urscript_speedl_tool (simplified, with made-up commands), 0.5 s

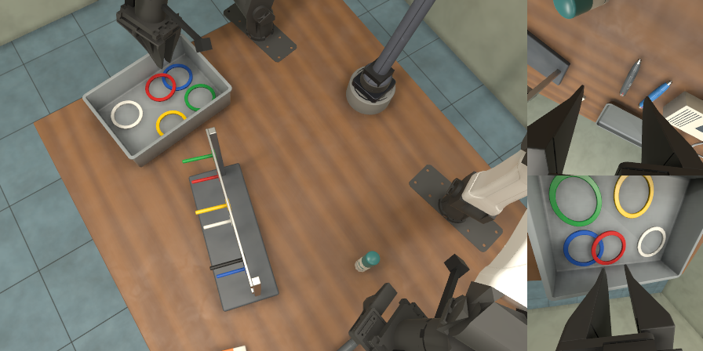R -198 741 522, -29 94 -20, -49 -32 -81, 24. L 199 717 18, -39 92 0, 64 27 -72, 75. Camera 845, 1 94 34, 100 -1 0

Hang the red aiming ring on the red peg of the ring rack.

right: speedl(in_tool([0.009, 0.008, 0.015, -0.02, 0.04, -0.73]), a=5)
right: rq_move(175)
left: speedl(in_tool([0.000, 0.000, 0.000, 0.00, 0.00, 0.00]), a=5)
left: rq_move(0)
